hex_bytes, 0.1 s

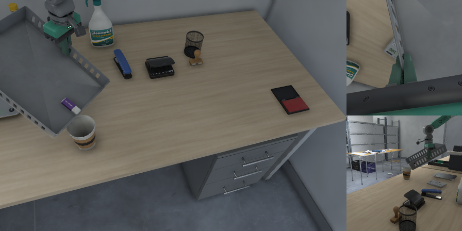R -301 609 704, -12 99 3, -46 -3 -89, 3. Camera 849, 7 80 60, 100 -9 0

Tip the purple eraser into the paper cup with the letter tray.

75086880180679D808FEE
